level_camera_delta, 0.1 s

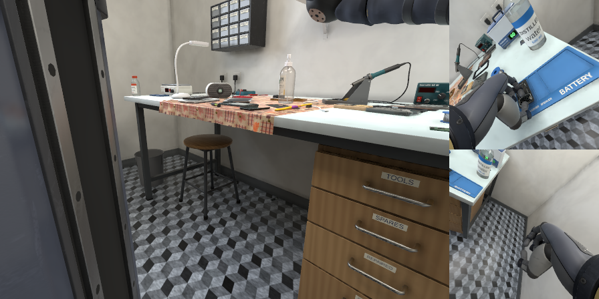R 515 -81 -88, 0 100 0, 88 0 47, 1, tips 17 35 106, 18 60 108, 7 43 74, -10 40 66, -22 39 60. L 476 91 362, 3 100 3, -76 4 -65, 5, tips 18 -33 106, 18 -61 109, 7 -45 62, -10 -43 56, -22 -42 51. Base. Camera 856, 0 29 96, 100 0 0

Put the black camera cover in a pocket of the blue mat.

R500500500500500500499t500501500i500500500m499500500r500500500l500500500 L501502499500500500495t500495497i501507497m500500500r500500500l500500500 B500500500
